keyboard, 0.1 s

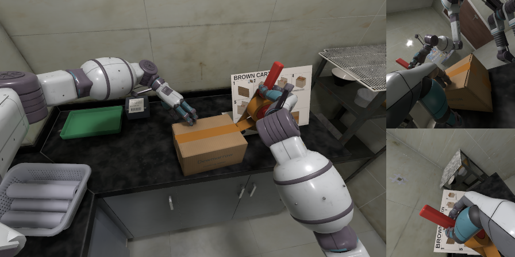R 269 386 580, -28 11 95, 92 30 23, 16, tips 20 41 153, 29 76 153, 4 79 154. L -46 567 613, 40 91 -8, -68 36 64, 90, tips 21 -2 153, 30 -113 155, 5 -113 154. Base. Head 20 46. Camera 701, 0 72 70, 100 0 0

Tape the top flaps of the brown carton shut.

R> a11 r1 s3 i1 l4 x15 L> x15
